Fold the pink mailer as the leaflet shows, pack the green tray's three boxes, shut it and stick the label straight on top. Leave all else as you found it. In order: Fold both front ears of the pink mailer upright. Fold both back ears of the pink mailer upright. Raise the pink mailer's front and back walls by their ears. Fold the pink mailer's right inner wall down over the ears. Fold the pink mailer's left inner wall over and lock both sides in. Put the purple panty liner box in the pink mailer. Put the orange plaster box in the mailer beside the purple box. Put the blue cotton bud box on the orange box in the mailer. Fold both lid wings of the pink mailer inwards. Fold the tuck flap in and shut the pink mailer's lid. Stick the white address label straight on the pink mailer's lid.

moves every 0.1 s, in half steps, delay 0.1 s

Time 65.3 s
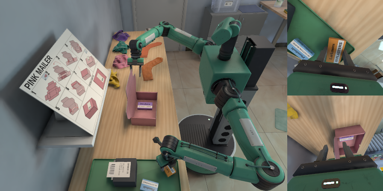C544 R477688495495591459600501490050e535644594 L519725348500600499589501546050e607672316

L484478559
L495492521
hold
hold
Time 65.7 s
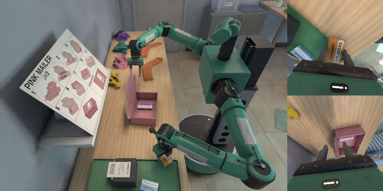C544 R476688496495591458600501490050e535644594 L516721358500600497587501550050e599670316

hold
hold
L490486542499492501500
L478474581499484501500
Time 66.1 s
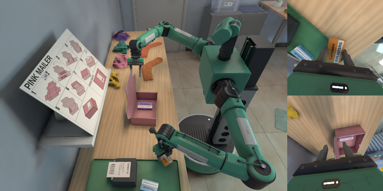C544 R477688495495591459600501490050e535644594 L516721359500600498586501551050e599670316

L472468598499480501500
L471470594499478501500e412472520
L472472593499476501500e410466525
L473472594501474501500e407468533
